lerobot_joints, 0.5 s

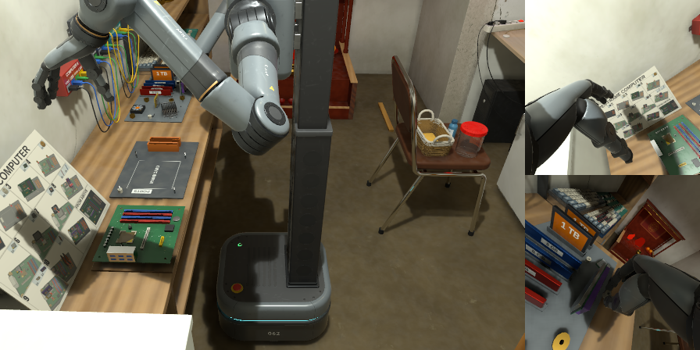R joints 1 87 -53 111 31 -71 143, 353 -537 58, -1 0 -100, -3 -100 0, 2, tips 16 33 123, 24 57 125, 6 45 66, -13 41 58. L joints -14 66 49 132 79 -96 20, 407 449 473, 0 0 -100, -100 0 0, 96, tips 17 13 122, 29 -106 123, 6 -107 125, -18 -107 121. Torso joints 761. Base. Camera 34 1249 872, 1 -80 -60, -100 0 0
{"right_j1.pos": 1.1, "right_j2.pos": 86.8, "right_j3.pos": -53.2, "right_j4.pos": 110.8, "right_j5.pos": 31.3, "right_j6.pos": -71.3, "right_j7.pos": 143.4, "right_grip.pos": 2, "right_thumb_x.pos": 16.4, "right_thumb_y.pos": 33.0, "right_thumb_z.pos": 123.3, "right_index_x.pos": 24.4, "right_index_y.pos": 57.2, "right_index_z.pos": 124.8, "right_middle_x.pos": 5.6, "right_middle_y.pos": 44.9, "right_middle_z.pos": 65.5, "right_ring_x.pos": -13.4, "right_ring_y.pos": 41.0, "right_ring_z.pos": 58.3, "left_j1.pos": -13.8, "left_j2.pos": 66.5, "left_j3.pos": 49.4, "left_j4.pos": 131.7, "left_j5.pos": 79.4, "left_j6.pos": -96.4, "left_j7.pos": 20.1, "left_grip.pos": 100, "left_thumb_x.pos": 16.9, "left_thumb_y.pos": 12.7, "left_thumb_z.pos": 121.9, "left_index_x.pos": 29.1, "left_index_y.pos": -106.0, "left_index_z.pos": 123.5, "left_middle_x.pos": 5.6, "left_middle_y.pos": -107.0, "left_middle_z.pos": 124.6, "left_ring_x.pos": -18.0, "left_ring_y.pos": -107.0, "left_ring_z.pos": 121.0, "t1.pos": 761.4, "forward.pos": 0.0, "left.pos": 0.0, "turn_left.pos": 0.0}

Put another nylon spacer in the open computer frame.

{"right_j1.pos": -1.1, "right_j2.pos": 88.2, "right_j3.pos": -54.5, "right_j4.pos": 124.2, "right_j5.pos": 20.3, "right_j6.pos": -75.6, "right_j7.pos": 142.7, "right_grip.pos": 0, "right_thumb_x.pos": 17.7, "right_thumb_y.pos": 39.2, "right_thumb_z.pos": 121.8, "right_index_x.pos": 24.5, "right_index_y.pos": 50.9, "right_index_z.pos": 122.6, "right_middle_x.pos": 5.6, "right_middle_y.pos": 45.0, "right_middle_z.pos": 65.1, "right_ring_x.pos": -13.3, "right_ring_y.pos": 41.3, "right_ring_z.pos": 58.2, "left_j1.pos": -13.7, "left_j2.pos": 66.5, "left_j3.pos": 49.3, "left_j4.pos": 131.7, "left_j5.pos": 79.4, "left_j6.pos": -96.4, "left_j7.pos": 20.2, "left_grip.pos": 100, "left_thumb_x.pos": 16.9, "left_thumb_y.pos": 12.7, "left_thumb_z.pos": 121.9, "left_index_x.pos": 29.1, "left_index_y.pos": -106.1, "left_index_z.pos": 123.5, "left_middle_x.pos": 5.6, "left_middle_y.pos": -107.0, "left_middle_z.pos": 124.6, "left_ring_x.pos": -18.0, "left_ring_y.pos": -107.0, "left_ring_z.pos": 121.0, "t1.pos": 761.3, "forward.pos": 0.0, "left.pos": 0.0, "turn_left.pos": 0.0}
